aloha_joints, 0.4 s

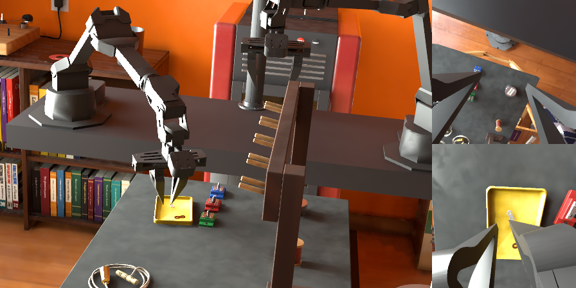R joints 41 49 57 1 76 12, 474 -108 827, -3 0 -100, -47 88 1, 17. L joints 59 20 66 3 97 63, 279 79 1043, -6 1 -100, -7 100 1, 66. Camera 1833 169 1489, -93 -12 -36, -16 99 7
[1.037, 0.342, 1.151, 0.052, 1.688, 1.107, 1.00, 0.713, 0.856, 0.987, 0.016, 1.321, 0.218, 0.26]

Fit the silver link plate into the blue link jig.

[1.037, 0.342, 1.151, 0.052, 1.688, 1.107, 1.00, 0.741, 0.850, 1.019, 0.011, 1.300, 0.123, 0.26]
